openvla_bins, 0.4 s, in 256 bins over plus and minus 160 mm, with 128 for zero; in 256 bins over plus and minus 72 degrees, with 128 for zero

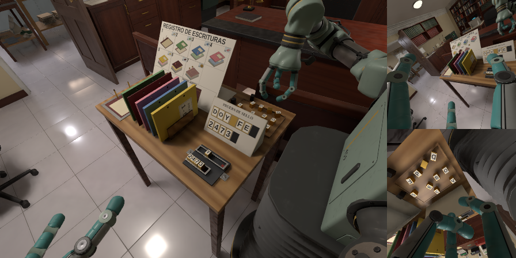R 264 -116 627, -11 82 57, -30 52 -80, 36, tips 0 29 103, 21 12 147, -21 12 147. L -184 100 252, 7 -69 72, 100 1 -8, 142, tips 0 82 147, 71 -41 147, -71 -41 147. Camera 1411, -8 -68 -73

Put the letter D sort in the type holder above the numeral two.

169 142 188 112 123 114 64 128 128 128 128 128 128 128 128 128 128 128 128 128 128 128 255 128 128 128 128 128 128 128 128 128
